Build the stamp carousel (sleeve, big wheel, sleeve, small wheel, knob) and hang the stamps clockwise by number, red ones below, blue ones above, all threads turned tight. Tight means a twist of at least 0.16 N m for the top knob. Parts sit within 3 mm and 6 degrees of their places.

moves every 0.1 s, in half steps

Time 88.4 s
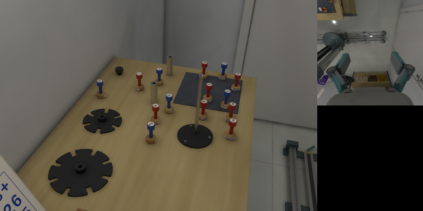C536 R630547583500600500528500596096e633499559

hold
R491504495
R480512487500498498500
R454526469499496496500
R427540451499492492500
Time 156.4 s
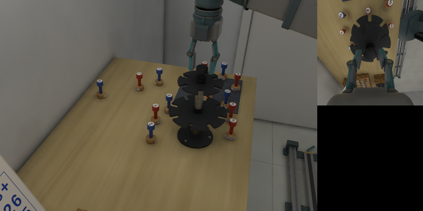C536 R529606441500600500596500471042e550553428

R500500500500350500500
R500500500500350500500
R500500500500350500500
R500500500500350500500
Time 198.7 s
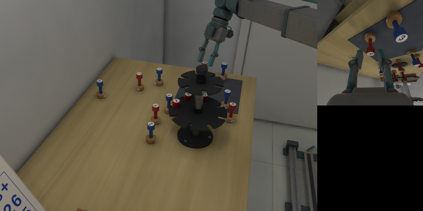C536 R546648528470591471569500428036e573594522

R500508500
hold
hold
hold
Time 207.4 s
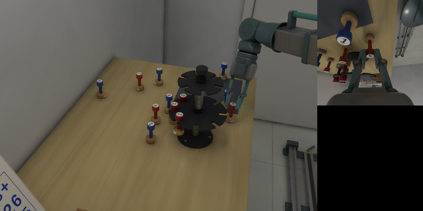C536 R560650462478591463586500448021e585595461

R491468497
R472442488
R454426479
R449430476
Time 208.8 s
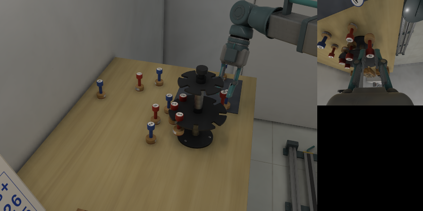C536 R550636457478591463586500448021e576583457

R461508472
R458506480
R458506493
R459504511500502502500
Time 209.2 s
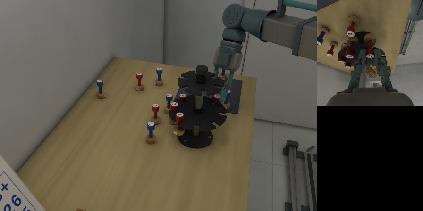C536 R545637453479591464586500448021e571584454

R459504523
R456504527
R454506526500500500500
R455504520
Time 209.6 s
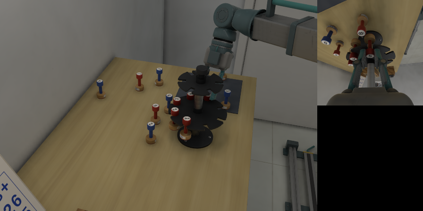C536 R537638457478591464585500448021e565584458

R458504515
R471502509
R483500505500500500515
hold
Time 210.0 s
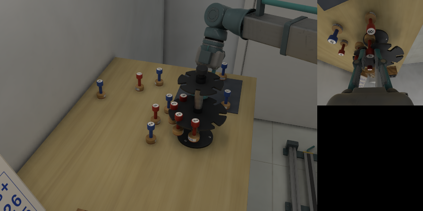C536 R532639458478591463586500448021e560585460

hold
hold
hold
hold
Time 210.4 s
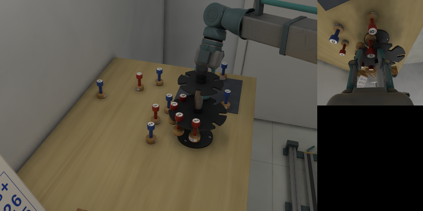C536 R532639459478591464585500448036e560585460

hold
hold
R508496513
R512488524
R503470532
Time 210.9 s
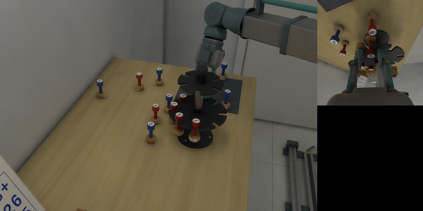C536 R532638460478591464585500448036e561584461

R484454529
R445448523
R410454517
R380476507
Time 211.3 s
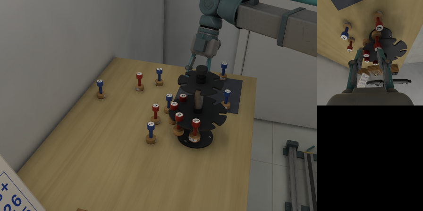C536 R527631464478591464585500448036e555578465

R364500500
R370534487
R386558474
R414564469
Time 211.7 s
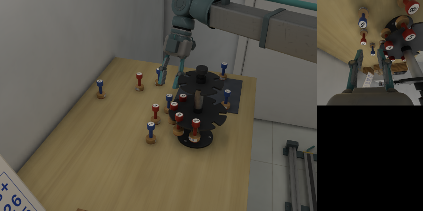C536 R507634463479591464585499448036e536581466

R441554473
R467534483
hold
hold
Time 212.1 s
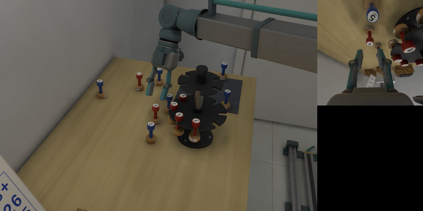C536 R499640459478591464585500448036e530587463

hold
R500502498
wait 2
R500500500
R500510500
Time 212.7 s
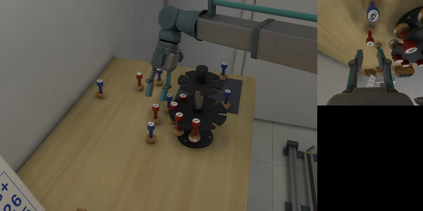C536 R499641459478591464585500448036e530587463

R500526500
R500542500
R500550500
R500544500
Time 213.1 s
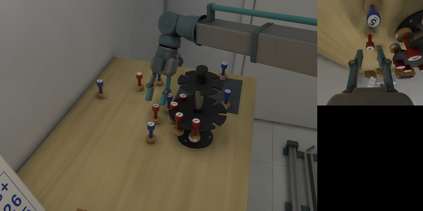C536 R499646459478591464585500448036e530591463

R500532500
R500520500500500500478
R500510500
hold
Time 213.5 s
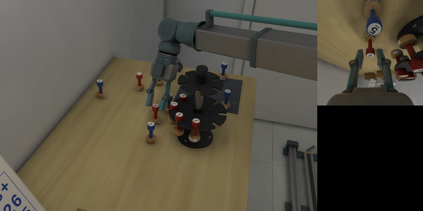C536 R499650459478591464585500448034e529595463

R500502500
hold
hold
hold
R500502500500500500490
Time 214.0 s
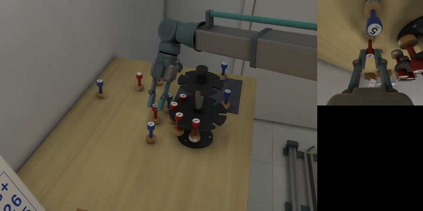C536 R499650459478591464585500448021e530595463

hold
hold
R502488502
R505470503
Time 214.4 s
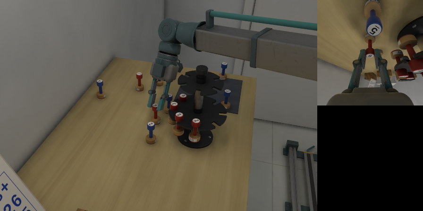C536 R499650459478591464585500448021e530595463

R516438514
R530412523
R546396533
R559390539
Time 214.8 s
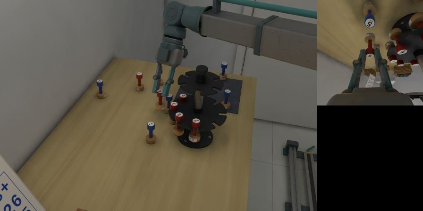C536 R504637463478591464585500448021e533585465

R580400542
R596414543
R614442540
R627466534
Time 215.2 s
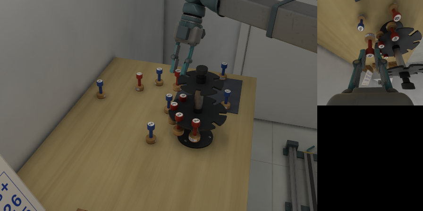C536 R516625469478591464585500448021e545573470

R634488527
R636504516
R631524493
R620542468
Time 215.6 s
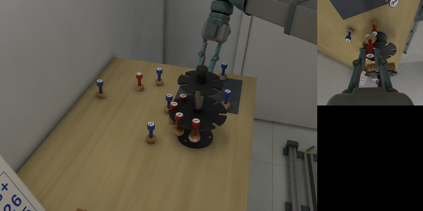C536 R539625471478590464585500448021e564572472

R596556440
R569564424
R541558427
R521544442
